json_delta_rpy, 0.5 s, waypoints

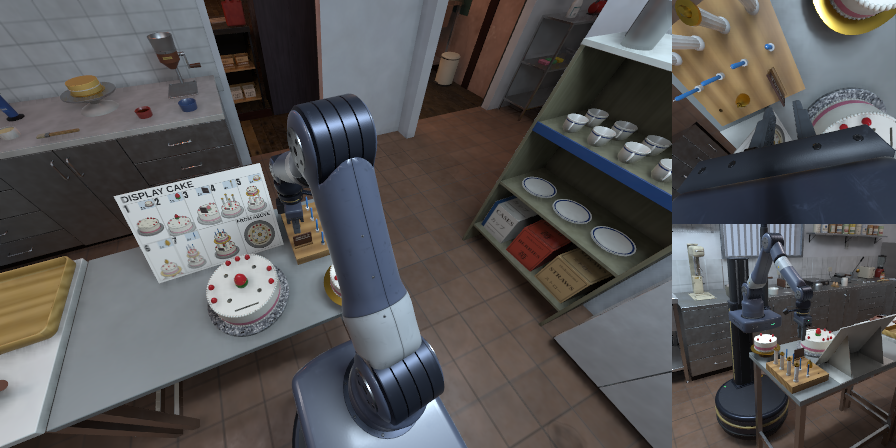R 546 44 157, 0 0 -100, -99 16 0, 28. Base. Camera 13 125 779, 60 -24 -76, -37 -93 0

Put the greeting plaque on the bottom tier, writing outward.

{"arm": {"position": {"x": 8.0, "y": -16.2, "z": -27.1}, "rotation": {"roll": -0.3, "pitch": -0.5, "yaw": 8.8}}, "base": {"forward": 0.1, "left": 0.2, "turn_left": 0.0}}
